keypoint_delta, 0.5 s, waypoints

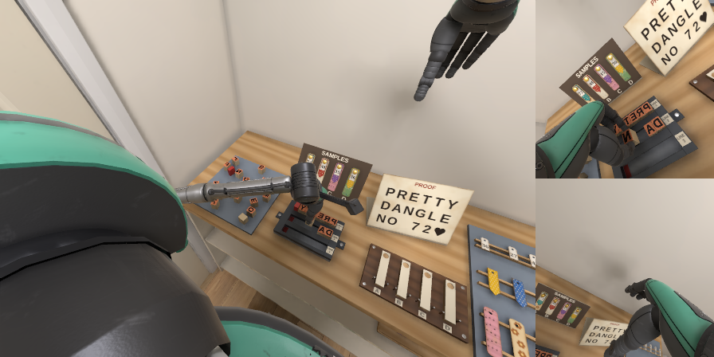R 281 165 376, 0 100 0, 60 0 80, 96, tips 15 -12 123, 21 106 124, 4 106 125, -13 107 122, -28 104 102. L 111 515 317, -9 99 -14, -50 -17 -85, 10, tips 15 -29 124, 15 -63 125, 6 -45 63, -10 -43 56, -22 -42 50. Base. Head 37 46. Camera 1389, -2 74 67, 100 3 0

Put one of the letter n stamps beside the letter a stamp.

R499500500 L512515496505502507496499491t501485496i503514495m500500500r500501500l500500500 B500500500
